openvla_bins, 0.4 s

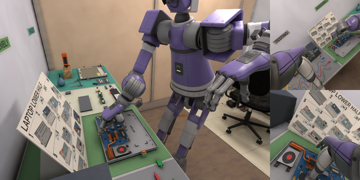R -100 182 715, 0 91 41, -97 11 -24, 71, tips 15 -12 123, 16 106 124, 5 43 78, -10 40 66. L 247 28 434, 1 90 43, 98 -9 17, 96, tips 15 12 123, 21 -106 124, 4 -106 125, -13 -107 122. Base. Camera 528, -1 -90 -43

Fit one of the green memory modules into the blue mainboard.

126 120 134 128 128 128 141 128 141 130 128 119 130 128 129 126 128 128 128 128 128 128 128 128 128 255 128 128 128 128 128 128 128 128 128 128 128 128 128 128 128
